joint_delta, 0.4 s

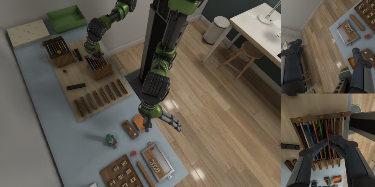R joints -31 -16 119 -19 -75 -147, 365 -82 136, -11 -1 -99, -99 3 11, 0, tips 0 -8 146, 12 9 147, -12 9 146. L joints 38 0 133 0 -110 91, 336 535 319, -18 68 -71, 67 -45 -59, 126, tips 0 75 145, 12 -74 147, -12 -74 147. Torso joints 751. Base. Camera 521 545 917, -30 -30 -91, -83 55 9

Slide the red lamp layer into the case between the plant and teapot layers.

R500500500500500500513t500491500i500506500m500506500 B500500500
